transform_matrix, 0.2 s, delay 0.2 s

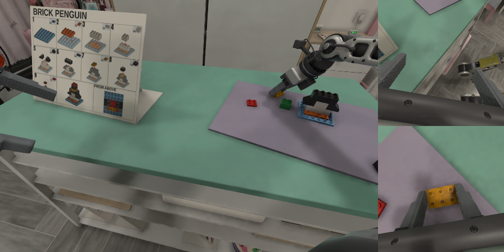R 502 -552 26, 52 7 -85, 14 -99 0, 47. L 413 100 181, -8 -78 -62, -99 16 -7, 110. Base. Camera 117 -33 355, 68 -30 -67, -40 -92 0
right matrix: 0.840 0.141 0.523 0.502 0.119 -0.990 0.075 -0.552 0.529 0.000 -0.849 0.026; gripper: 0.047
left matrix: -0.151 -0.985 -0.080 0.413 -0.602 0.156 -0.784 0.100 0.784 -0.070 -0.616 0.181; gripper: 0.110
base: 0.000 0.000 0.000

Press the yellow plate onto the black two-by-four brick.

right matrix: 0.830 0.210 0.516 0.474 0.178 -0.978 0.111 -0.557 0.528 0.000 -0.849 0.065; gripper: 0.036
